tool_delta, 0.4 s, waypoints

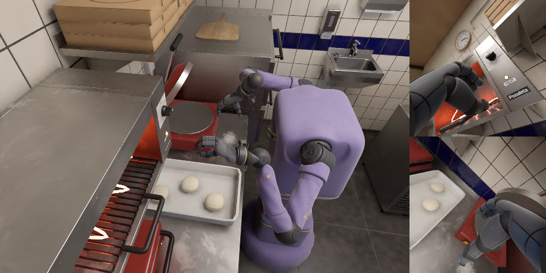R 115 716 907, 0 100 0, -99 0 17, 83, tips 17 -11 104, 26 92 107, 7 92 107. L -14 599 559, -92 38 6, 39 91 13, 31, tips 17 -17 105, 26 -64 106, 7 -64 106. Camera 1072, 0 69 72, 100 0 0

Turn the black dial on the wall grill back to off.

R500500500500500500500 L564377513543514518501t500500500i500500500m500500500
